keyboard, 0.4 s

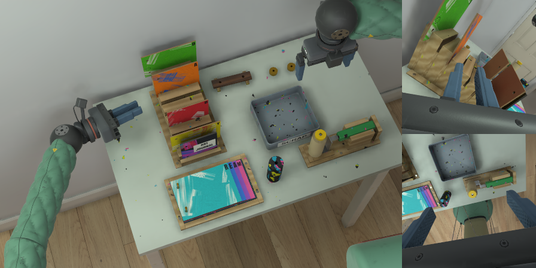R 245 1347 772, 0 100 0, 95 0 30, 110. L -237 1581 789, 87 6 48, 47 -37 -80, 19. Base. Camera 1708, -3 91 41, 100 4 0

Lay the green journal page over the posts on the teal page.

L> a17 r19 w59 i15 j5
